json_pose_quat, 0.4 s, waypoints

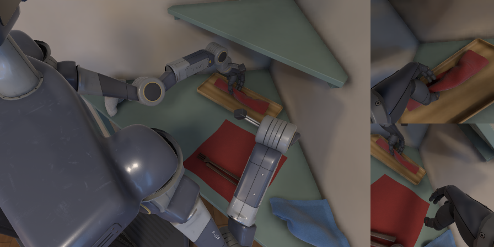R 446 -320 152, 0 0 -100, 100 0 0, 45, tips 15 17 124, 24 77 125, 6 77 126, -10 40 66, -22 39 59. L 684 -44 30, -15 -16 -98, -99 11 13, 33, tips 15 -23 124, 23 -70 125, 6 -71 125, -10 -41 66, -21 -39 60. Base. Camera 15 -381 776, 42 42 -81, 66 -75 -5
{"right": {"position": [0.446, -0.320, 0.152], "rotation": [0.000, -0.708, -0.706, 0.001], "gripper": 0.045, "thumb": [0.015, 0.017, 0.124], "index": [0.024, 0.077, 0.125], "middle": [0.006, 0.077, 0.126], "ring": [-0.010, 0.040, 0.066], "little": [-0.022, 0.039, 0.059]}, "left": {"position": [0.684, -0.044, 0.030], "rotation": [0.110, 0.668, -0.736, 0.010], "gripper": 0.033, "thumb": [0.015, -0.023, 0.124], "index": [0.023, -0.070, 0.125], "middle": [0.006, -0.071, 0.125], "ring": [-0.010, -0.041, 0.066], "little": [-0.021, -0.039, 0.060]}, "base": [0.000, 0.000, 0.000]}

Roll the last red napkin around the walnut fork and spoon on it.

{"right": {"rotation": [0.000, -0.708, -0.706, 0.000], "gripper": 0.046, "index": [0.025, 0.077, 0.126], "middle": [0.006, 0.078, 0.125], "little": [-0.021, 0.040, 0.059]}, "left": {"position": [0.678, -0.043, 0.053], "rotation": [0.045, 0.665, -0.743, 0.069], "index": [0.024, -0.070, 0.125]}}
